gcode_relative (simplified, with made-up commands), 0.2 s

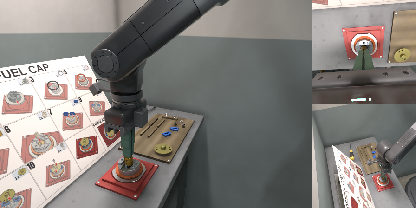R 573 149 67, 0 0 -100, 20 -98 0, 3. Base. Camera 295 455 344, 51 -78 -35, -83 -56 2

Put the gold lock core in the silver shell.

G91 G1 X0.0 Y-0.2 Z-7.2 A0.0 B0.0 C0.0 S0.0
